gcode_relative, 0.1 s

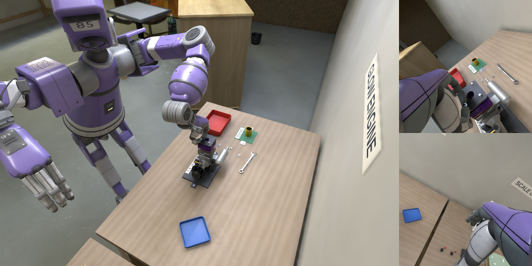R 447 -381 385, 0 0 -100, 100 0 0, 96, tips 15 -12 123, 21 106 124, 4 106 125, -13 107 122. L 474 88 158, 1 -1 -100, 9 -100 1, 1, tips 17 -35 105, 19 -58 108, 7 -44 63, -10 -42 56. Base. Camera 876 -426 796, -46 58 -68, 79 61 -1

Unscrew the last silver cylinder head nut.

T2 G91 G1 X-0.7 Y0.6 Z1.0 A-0.3 B-0.2 C-11.9 S3.7
T2 M100 (thumb) 0.1 -0.2 -0.9
T2 M100 (index) -0.1 -1.0 0.0
